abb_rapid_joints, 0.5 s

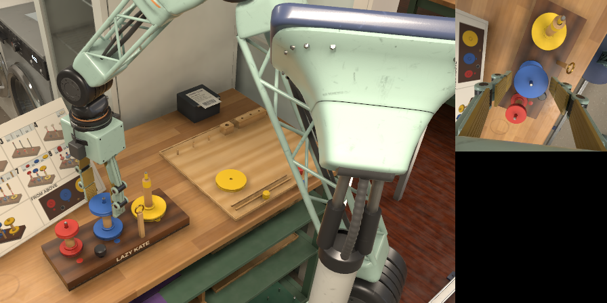R joints -23 23 115 0 42 97, 626 251 153, 0 0 -100, -96 -27 0, 86. Torso joints 21. Base. Camera -236 603 1012, 59 -52 -62, -64 -77 4
MoveAbsJ [-22.8,23.1,114.6,0.2,42.2,97.2], vmax, fine, tool0;
g_MoveTo 86.3;
Set_torso [21.5];
Set_base [0.0,0.0,0.0];

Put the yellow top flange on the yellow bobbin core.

MoveAbsJ [-22.1,21.4,113.6,0.2,44.9,96.6], vmax, fine, tool0;
g_MoveTo 86.2;
